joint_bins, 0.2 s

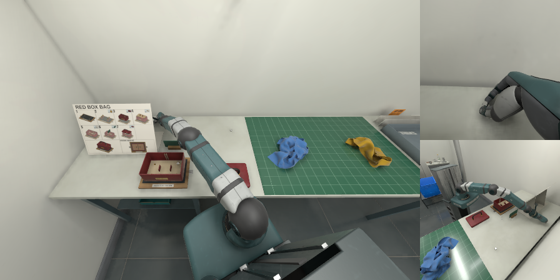R joints -12 78 42 1 60, 896 219 14, 41 62 -67, 85 -52 3, 5, tips 16 32 124, 16 59 126, 6 44 69. Torso joints 563. Base. Head -23 49. Camera 12 143 712, 60 -25 -76, -39 -92 0

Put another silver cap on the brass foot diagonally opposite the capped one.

128 124 132 128 128 0 128 128 128 128 128 128 128 128 128 128 128 128 128 128 128
